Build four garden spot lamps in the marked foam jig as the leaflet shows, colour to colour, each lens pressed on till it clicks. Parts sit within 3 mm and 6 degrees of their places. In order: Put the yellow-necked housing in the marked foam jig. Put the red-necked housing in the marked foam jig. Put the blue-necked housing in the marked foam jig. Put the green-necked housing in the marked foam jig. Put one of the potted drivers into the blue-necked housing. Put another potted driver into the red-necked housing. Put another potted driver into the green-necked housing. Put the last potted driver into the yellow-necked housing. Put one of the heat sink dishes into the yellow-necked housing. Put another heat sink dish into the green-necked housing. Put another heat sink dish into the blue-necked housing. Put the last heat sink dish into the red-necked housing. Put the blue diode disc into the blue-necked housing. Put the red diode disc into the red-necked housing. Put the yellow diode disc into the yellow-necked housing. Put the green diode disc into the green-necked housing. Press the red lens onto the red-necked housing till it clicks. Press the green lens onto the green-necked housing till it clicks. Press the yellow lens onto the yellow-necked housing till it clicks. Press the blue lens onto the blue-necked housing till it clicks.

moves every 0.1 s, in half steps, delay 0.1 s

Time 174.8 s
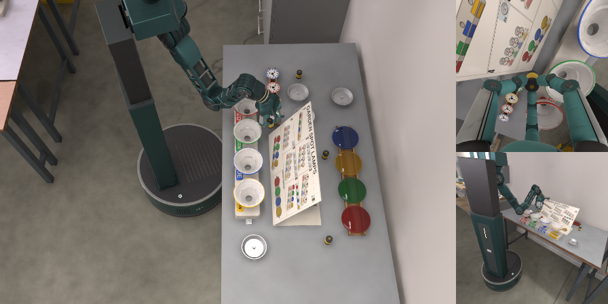C562 R530888489512599496402512515020t500482652i516509652m483510651e476888520

R438488389502522510500
R438498392504524508500
R437508396505526509500
R449518416504522508500
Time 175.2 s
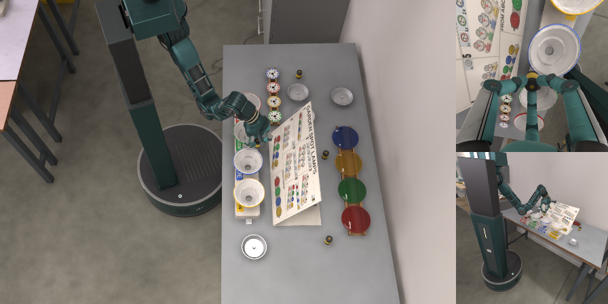C562 R516887465505600498406505532020t500482652i516509652m483510651e473882506

R468524447502516507500
R484522475501510506500
hold
hold
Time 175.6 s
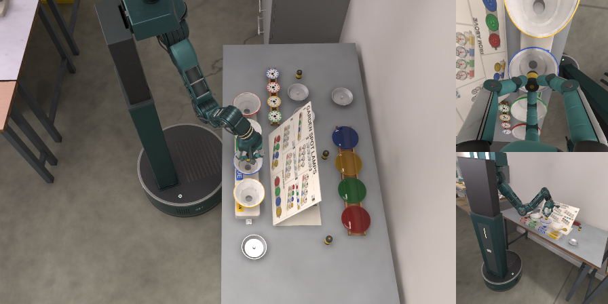C562 R509891454500600500409500542020t500482652i516509652m483510651e469880501

hold
hold
R499518502500500497500t500508496i491494495m509494495
R497536503t500506497i492495496m508495496
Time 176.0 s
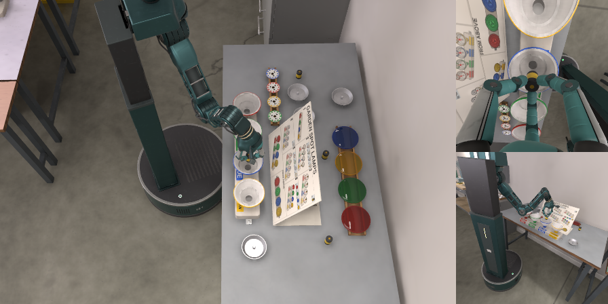C562 R509891454500600500409500542020t500482652i516509652m483510651e469881501

R497546503500500497500i494496497m506495497
R496546502497500497500t500505498i494496498m506496498
R497548500i495497498m505496498
R500546500t500504499m505496498
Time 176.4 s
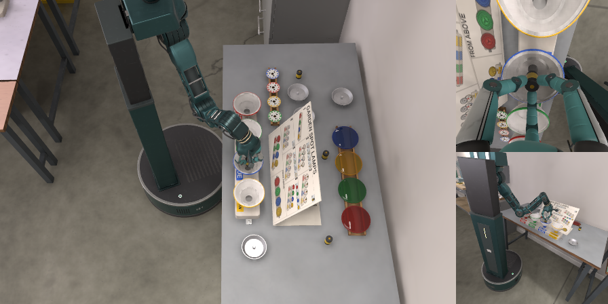C562 R509901455502600499409502542021t500482652i516509652m482510652e465885506

R500540500i495497498m505496498
R500530500m505496498
R500522500t500504498i496497498m504497498
R500516500m504497498
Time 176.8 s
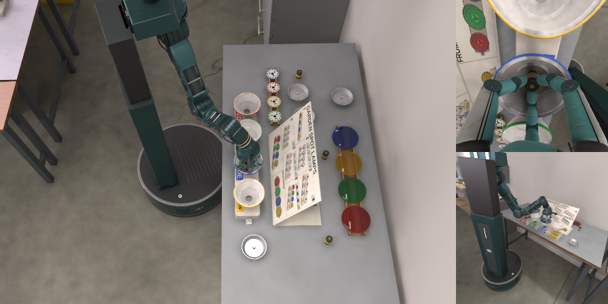C562 R509909455502600499409502542022t500482652i516509652m482510652e463888510

R499510502t500503498i497498498m503497498
Rt500502499i497498499m503498499
hold
Ri497498499
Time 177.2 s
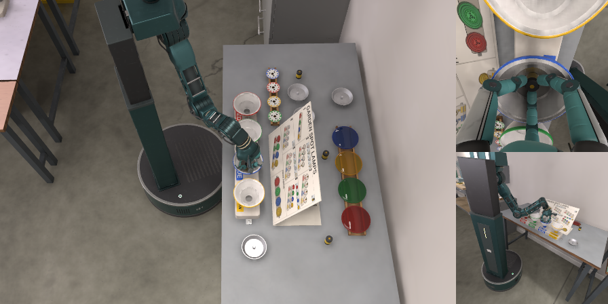C562 R509911455502600499409502542022t500481652i517510652m482510652e462889511

Ri498498499m502498499
R500498500501500498500t500501500i499499500m501499500
R503496500t500499500i501500500m499500500
R502492501t500499500i501501500m499501500
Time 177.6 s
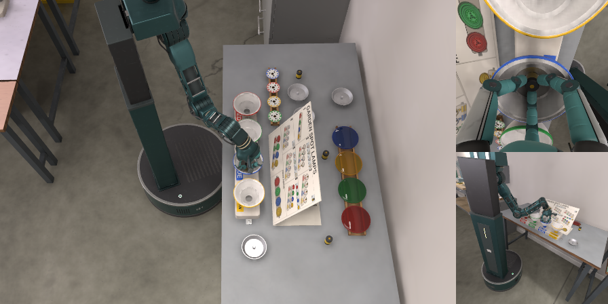C562 R509911455503600499409503542023t500481652i517510653m481511653e462889511

R500490503t500498500i502501500m498501500
R499478502t500498500i502501500
R500466500t500498500i502501500
R500452500502500501500t500498500i502501500
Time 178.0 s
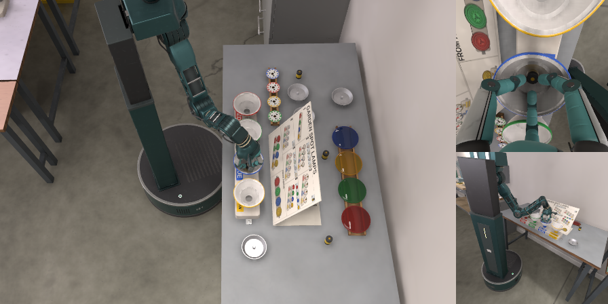C562 R509907455503600499409503542028t500478652i519511653m480512653e463888510

R500446500
R500454500t500499500
R500466500
R500480500
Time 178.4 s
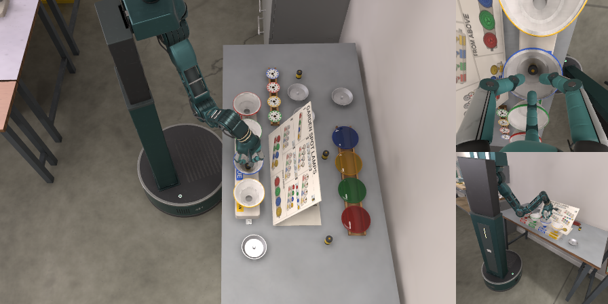C562 R509897455502600500409502542030t500477652i520512653m479512653e466885505

hold
hold
hold
R511494524498496499500t500495500i504502500m496502500
R524488550498490499500
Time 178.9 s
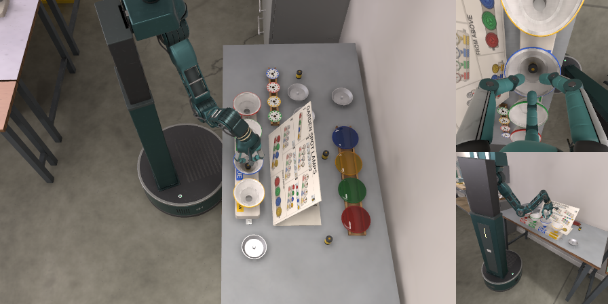C562 R509895455502600500409502542030t500477652i520512653m479512653e467883504

R540486578498484499500
R552490598498480499500i502501500
R555496608500478497500
R555502611500478497500
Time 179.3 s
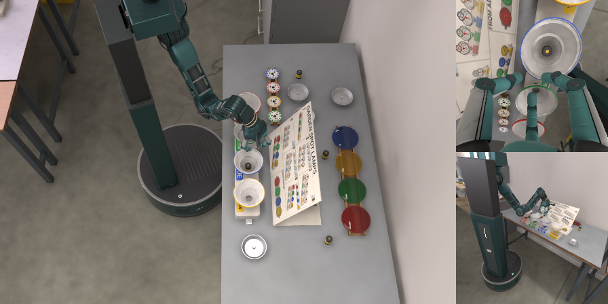C562 R517893471503600498405504532039t500472653i524514653m476514653e471886510

R555506611500478497500
R555510611500478497500
R552514611501478498500
R552518611501478498500
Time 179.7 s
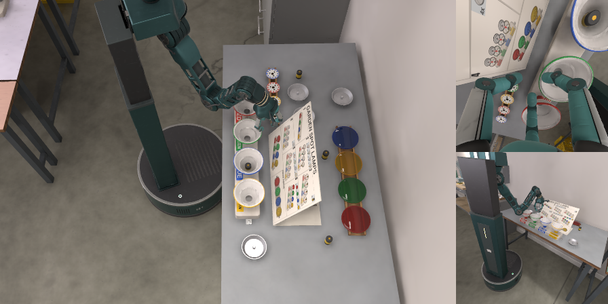C562 R529894495506600498401506515040t500472653i524514653m476514653e475889523

R553520609501476498500
R553520609501476498500
R555522608500476500500
R555524608502474501500
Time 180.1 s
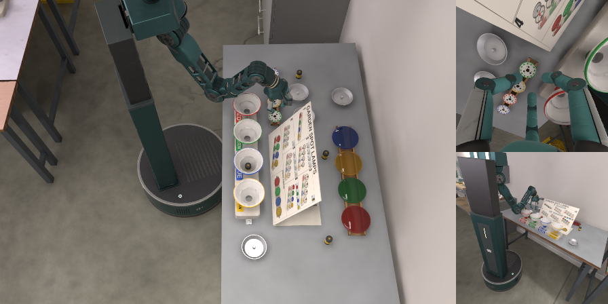C562 R541898519506600499400506498040t500472653i524514653m476514653e478891534

R556524609502474501500
R556524609502474501500
R556526606500474503500
R556526606499474502500
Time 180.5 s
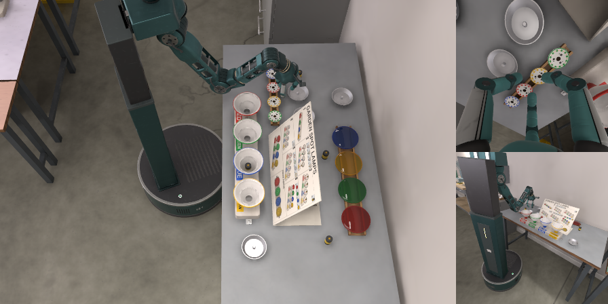C562 R553904544504600500403504478040t500472653i524514653m476514653e483889544

R556528606500472500500
R556528606502472501500
R552528601500472503500
R548530590500472503500
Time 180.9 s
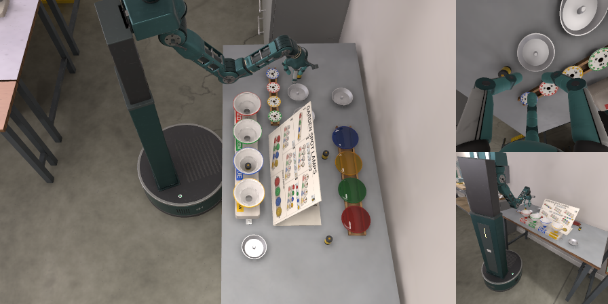C562 R565910567502600500409502458040t500472653i524514653m476514653e491884554

R534532563500478500500
R519528533500486500500
R508516512501492498500
R503504503
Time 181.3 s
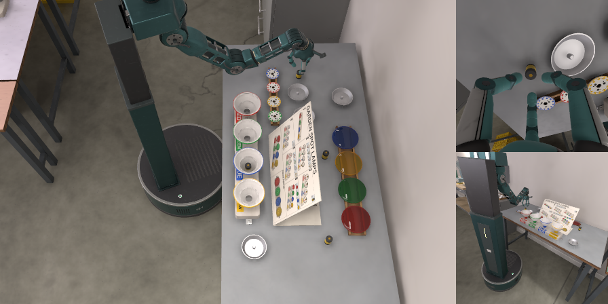C562 R573917582499600499417499444040t500472653i524514653m476514653e496878560

hold
hold
R501500498
R501504498
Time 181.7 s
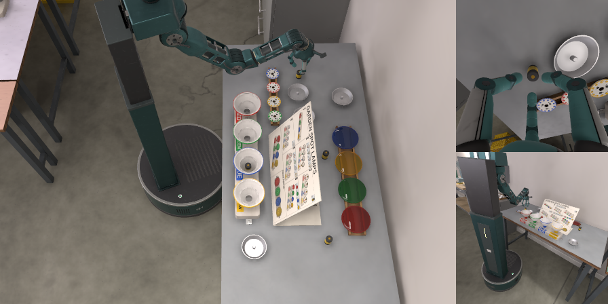C562 R573917583500600500418500443040t500472653i524514653m476514653e496878560

R500520497
R498536496
R500538497500500503500
R501530498
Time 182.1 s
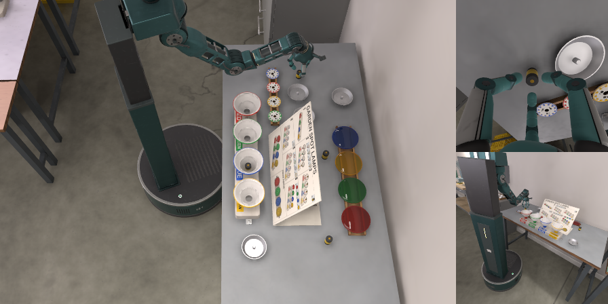C562 R573923582500600500418500443040t500472653i524514653m476514653e495879559

R500516500
hold
R500500500
R500500500
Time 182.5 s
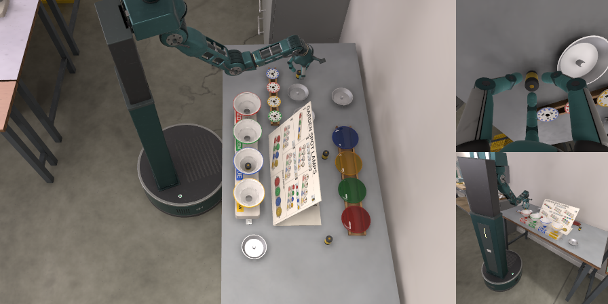C562 R573926582499600500418499443040t500472653i524514653m476514653e495879559

Rt500503500i497498500m503498500
Rt500505500i495497500m505497500
Rt500505500
Rt500505500i495497500m505497500
Rt500505500i495497500m505497500
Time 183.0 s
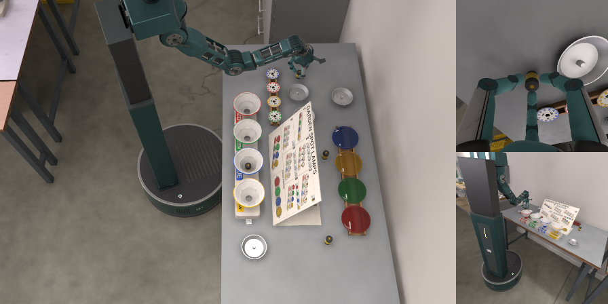C562 R573926582499600500418499443031t500476652i521512653m479512653e495879559

Rt500505500i495497500m505497500
Rt500505500i495497500m505497500
Rt500503499i496497498m504498498
Rt500506497i491495495m509495495
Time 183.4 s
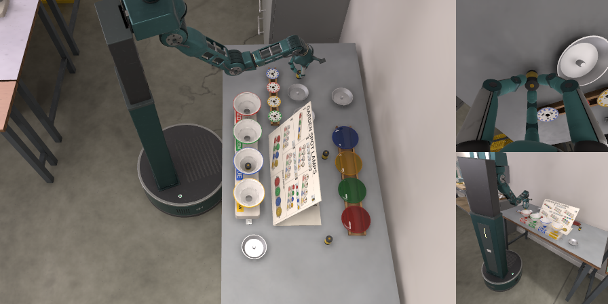C562 R573926582499600500418499443023t500480653i517510654m483510654e495879559

Rt500510494i486492491m514492491
R500498500t500511495i486492492m514492492
R500484500
R500472500
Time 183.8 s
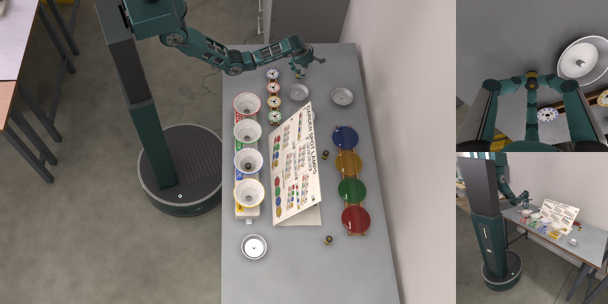C562 R573926582499600500418499443020t500481652i516509652m484509652e495879559

R500478500t500510495
hold
hold
hold
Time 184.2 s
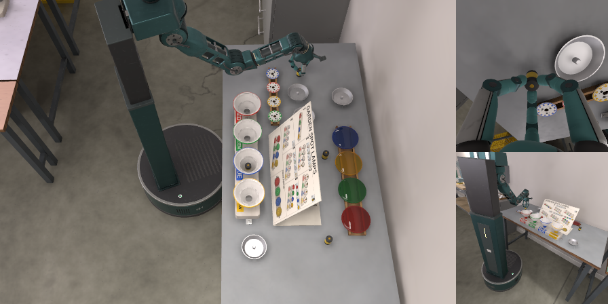C562 R573922582499600500418499443020t500481652i516509652m484509652e496879559

R500496500
R500484500e498486499
R500470500e497470500
R500458500e500460500
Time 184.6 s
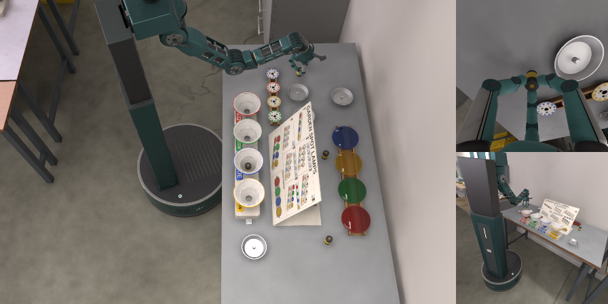C562 R573920582499600500418499443020t500481652i516509652m484509652e496878559

R500452500e500460500
R500454500e500462500
R500460500e500462500
R500464500e497462500
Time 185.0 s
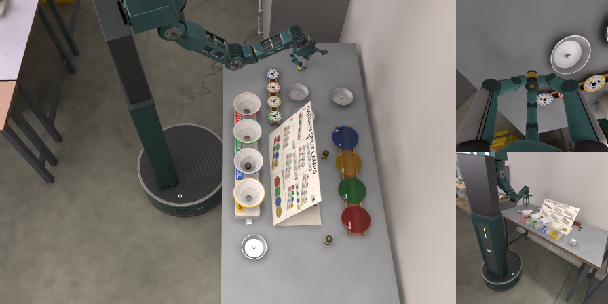C562 R573910582499600500418499443020t500481652i516509652m484509652e496869559

R500462500e497462500
R500460500e497462500
R500462500e498462499
R500464500e497462500
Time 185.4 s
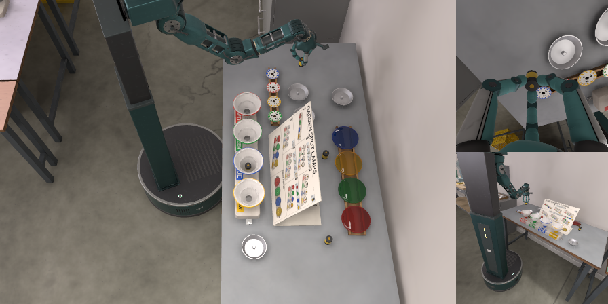C562 R573902582499600500418499443020t500481652i516509652m484509652e496860559

R500472500e496464499
R500486500e496476499
hold
hold
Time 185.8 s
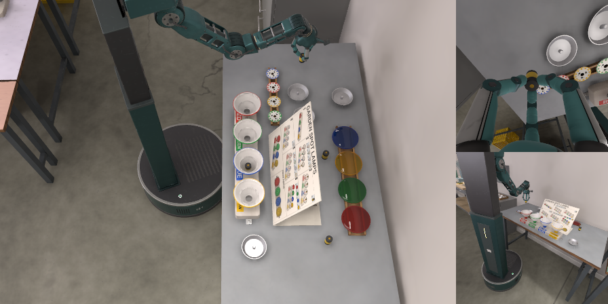C562 R573896582499600500418499443020t500481652i516509652m484509652e496853559

hold
hold
R481494482500504500500
R462488462500506500500
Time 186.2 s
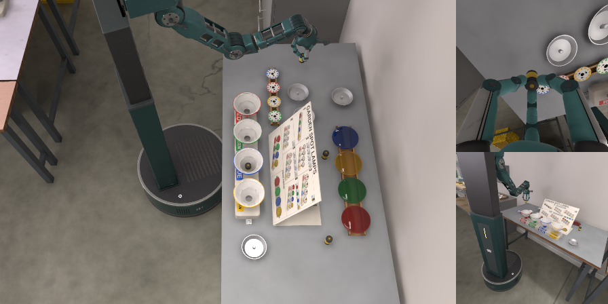C562 R573896582499600500418499443020t500481652i516509652m484509652e496853559

R439486441500510500500
R425482427500512500500
R416482420502514501500
R411482419502514501500
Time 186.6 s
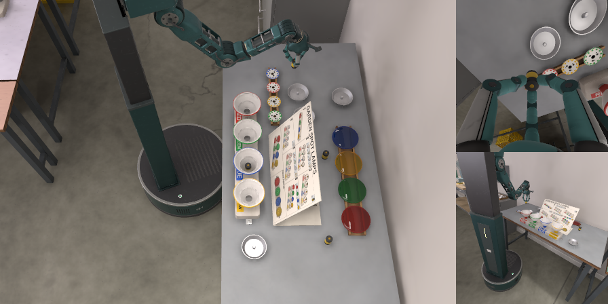C562 R561893570500600500414500449020t500481652i516509652m484509652e486862554

R411482419499514502500
R411482419499514502500
R411482419499514502500
R410484420499514502500
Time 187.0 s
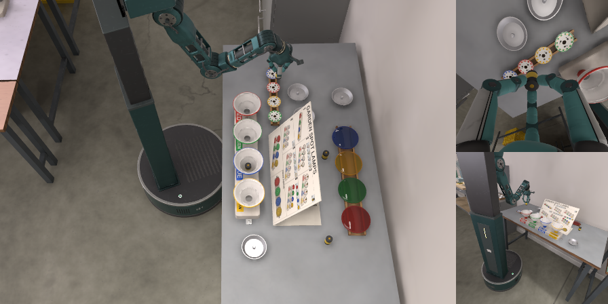C562 R542889552501600501409501458020t500481652i516509652m484509652e471869547

R409486419499516502500
R410490420499516502500
R414502426499516502500
R423514433499516502500
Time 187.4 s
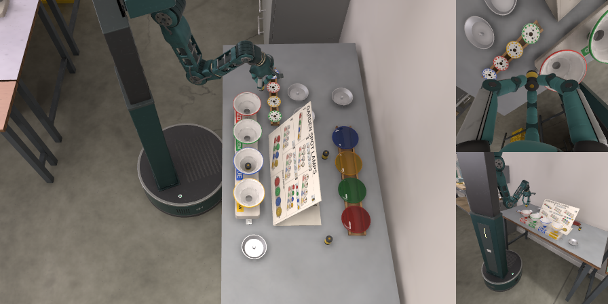C562 R522886535501600501405501469020t500481652i516509652m484509652e458873543

R445522453499512502500
R470524473499508502500
R489518488
hold
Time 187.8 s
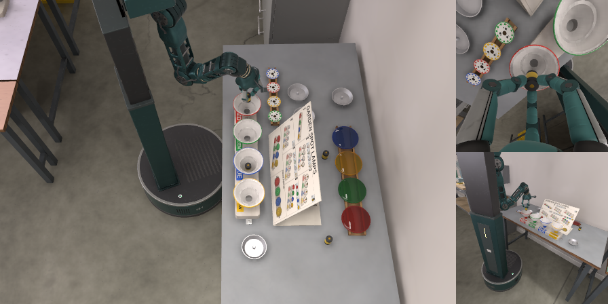C562 R509890524501600500402501478020t500481652i516509652m484509652e447875544

hold
hold
R500516500t500509496i488492493m512492494
R500536500497500500500t500507497i490493495m510493495
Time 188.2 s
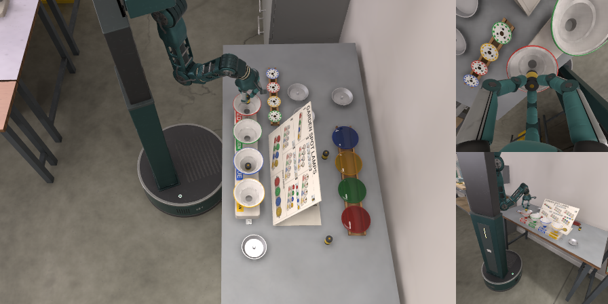C562 R509891524501600500402501479020t500481652i516509652m484509652e446875544

R500546500i491494496m508494496
R500546500t500506498i493495496m507495496
R500548500t500505498i493495496m507495497
R500546500i494495497m506495497
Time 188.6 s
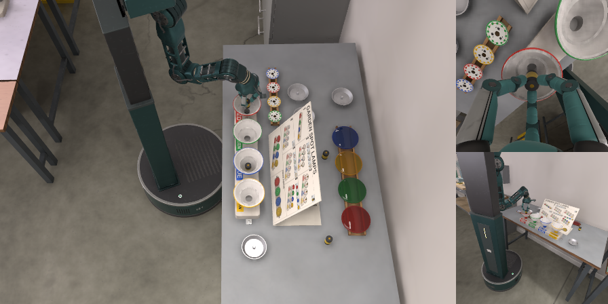C562 R509900524500600499402500479021t500481652i516509653m484509652e441875547

R500538500t500505498i494495497m506496497
R500530500i494495497m506496497
R500522500t500504498i494495497m505496497
R500516500i494496497m505496497
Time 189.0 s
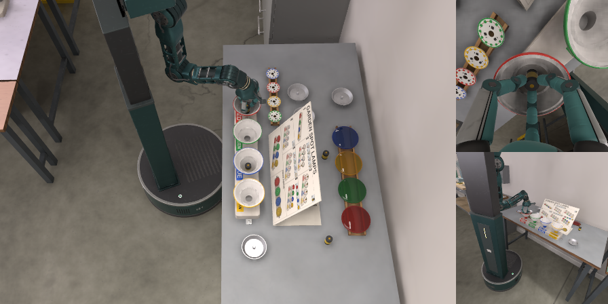C562 R509909524500600499402500479021t500481652i516509652m484509652e437875549

R500508500i495496497m505496497
Ri495496498m505496498
Ri495496498m505496498
Ri495496498m505496498
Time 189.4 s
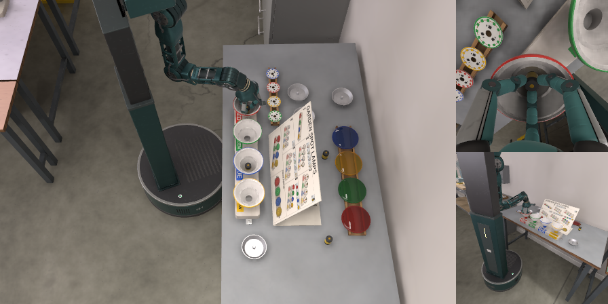C562 R509911524500600499402500479022t500480652i517510652m483510652e436875549

Rt500503499i496497498m504497498
Rt500501499i499499499m501499499
Rt500499500i501500500m499500500
R502496501t500499500i501501500m499501500
R502490501t500498500i502501500m498501500
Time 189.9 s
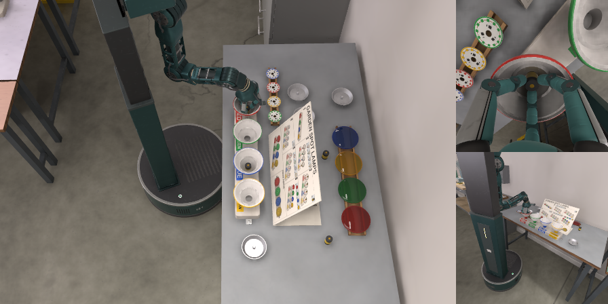C562 R509911524500600499402500479024t500480652i517510653m483510652e436875550

R500478500t500498500m498501500
R500464500i502501500m498501500
R500452500
R500446500
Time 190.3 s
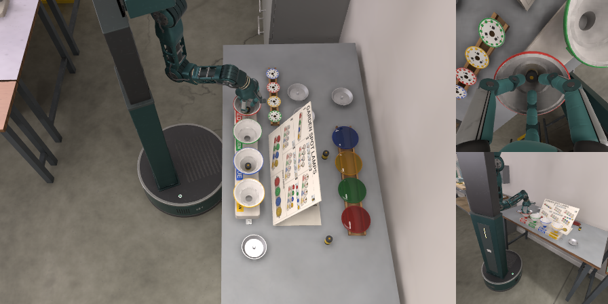C562 R509906524501600499402500479028t500477652i519511653m481511653e438875549

R500452500t500499500
R500466500
R500482500
hold
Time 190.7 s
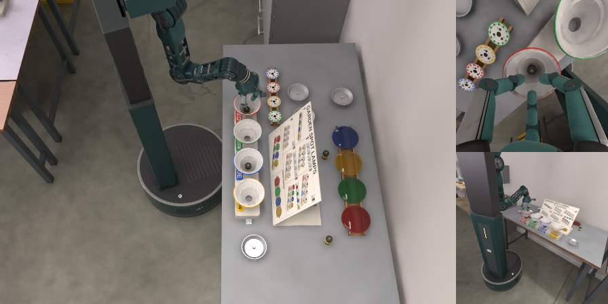C562 R509896524501600499402500479030t500477652i520512653m480512653e443875546

hold
hold
R500498500
R500488500e500488500
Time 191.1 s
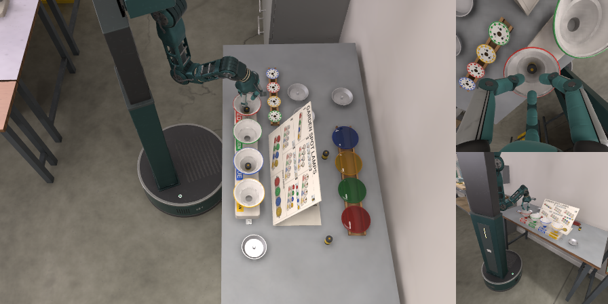C562 R509896524500600499402500479030t500476652i520512653m480512653e443875546

R500474500e500472500
R501460498e501462498
R500450500e505458497
R500450500e504458498
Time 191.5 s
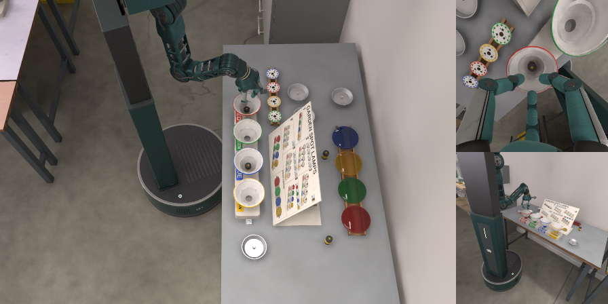C562 R509890524500600499402500479030t500476652i520512653m480512653e444870546

R502456501e501458498
R500460500e500460500
R500466500e496460502
R500482500e491468505
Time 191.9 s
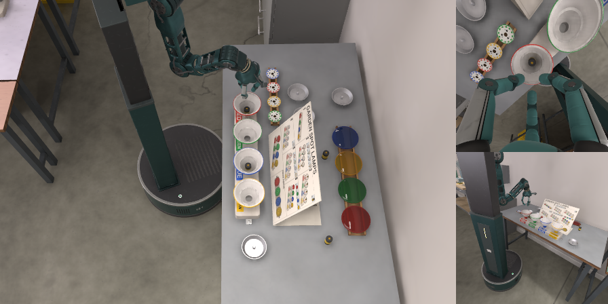C562 R509880524500600499402500479030t500476652i520512653m480512653e444861545

hold
hold
hold
hold
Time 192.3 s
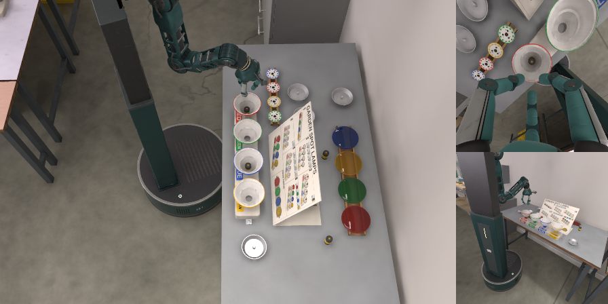C562 R509878524500600499402500479030t500476652i520512653m480512653e443857546

hold
B496500498
B485500493
B471500487
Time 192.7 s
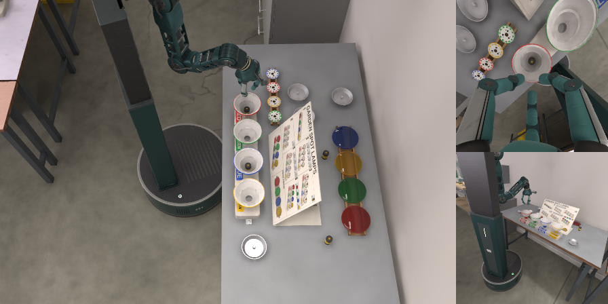C562 R509878524500600499402500479030t500476652i520512653m480512653e443857546

B458501481
B448501476
B442501474
B441501473
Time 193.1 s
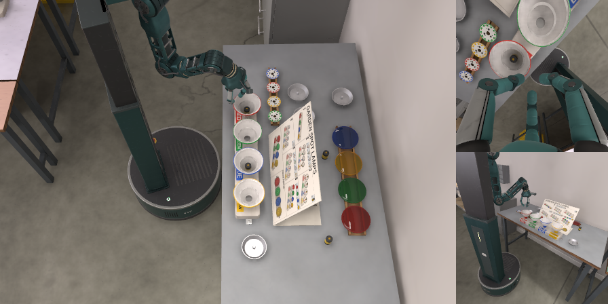C562 R492878514500600499401500484030t500476652i520512653m480512653e427857539

B443502473
B449501477
B459501483
B471501487
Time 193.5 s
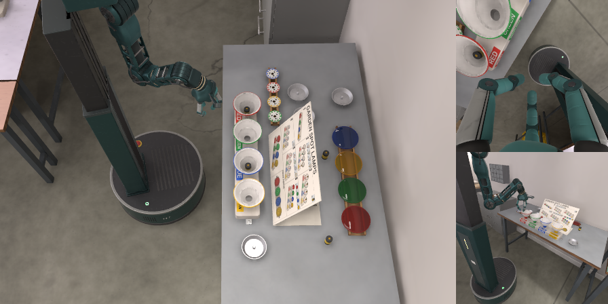C562 R465877500501600499400501492030t500476652i520512653m480512653e403857531

B485500493
B496500497
B501500492
B501500481
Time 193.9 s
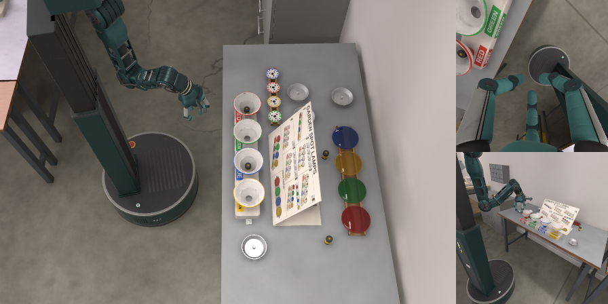C562 R456877496501600499400501495030t500476652i520512653m480512653e395857529

B501500470
B500500461
B500500453
R499498497 B499500446
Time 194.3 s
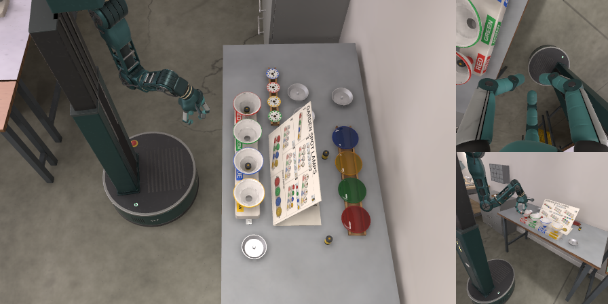C562 R455878490500600499400500503030t500476652i520512653m480512653e396857527

R503500499 B500500440
B500500434
R500500500500502500500 B500500428
B500500424
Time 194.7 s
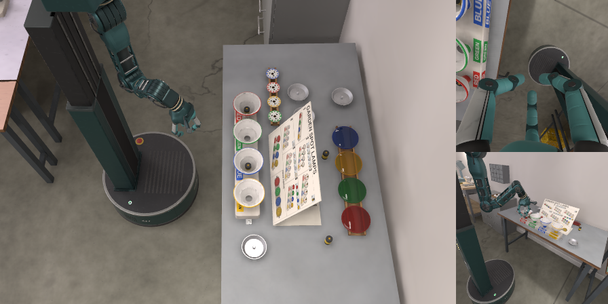C562 R446877476500600499402500521030t500476652i520512653m480512653e395857523

B500500422
R498500500 B500500421
B500500420
B500500420
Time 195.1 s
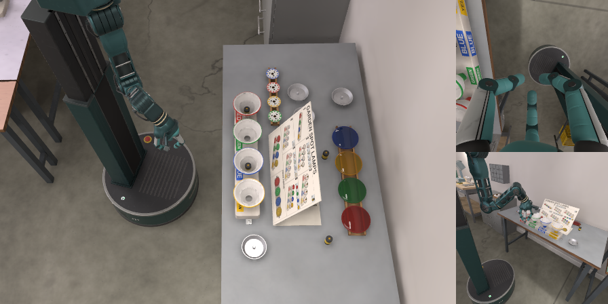C562 R431877459500600499410500544030t500476652i520512653m480512653e393857518

B500500422
B500500425
B500500430
B500500435
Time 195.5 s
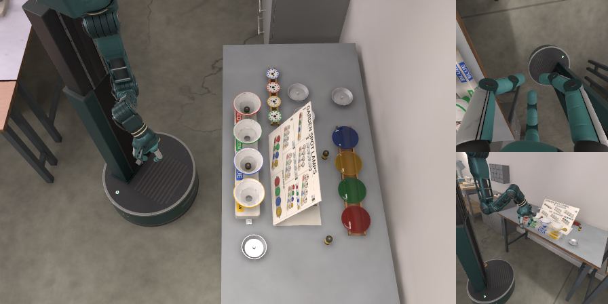C562 R414877447499600499423500564030t500476652i520512653m480512653e390857513

B500500441
B500500448
B500500456
B500500465
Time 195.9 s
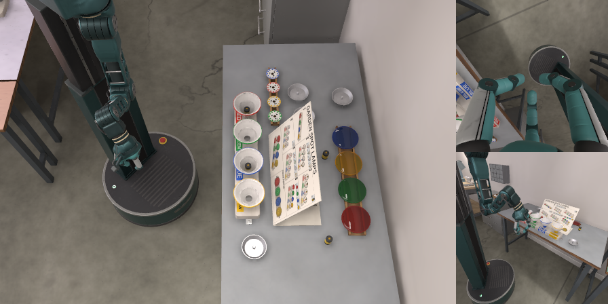C562 R398877441499600499436500577030t500476652i520512653m480512653e387857510

R503500501 B500500474
B500500483
R503500501500498500500 B500500492
B503500499
